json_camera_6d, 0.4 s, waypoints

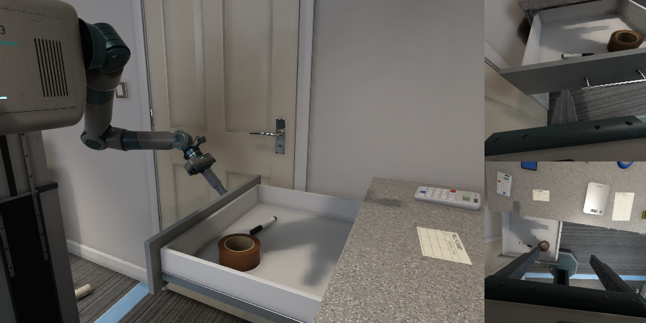R 47 -315 409, 1 97 25, -48 22 -85, 128. L -72 116 1141, 63 76 -16, -48 22 -85, 0. Camera 465, -1 -97 -25
{"right": {"position": [0.047, -0.315, 0.409], "rotation": [0.878, 0.113, -0.465, -0.478, 0.223, -0.849], "gripper": 0.128}, "left": {"position": [-0.072, 0.116, 1.141], "rotation": [0.615, -0.608, -0.502, -0.478, 0.220, -0.851], "gripper": 0.000}}

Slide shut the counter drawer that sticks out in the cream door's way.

{"right": {"position": [0.049, -0.315, 0.409], "rotation": [0.878, 0.112, -0.465, -0.478, 0.223, -0.849], "gripper": 0.128}, "left": {"position": [-0.041, 0.149, 1.132], "rotation": [0.616, -0.604, -0.505, -0.476, 0.225, -0.850], "gripper": 0.000}}
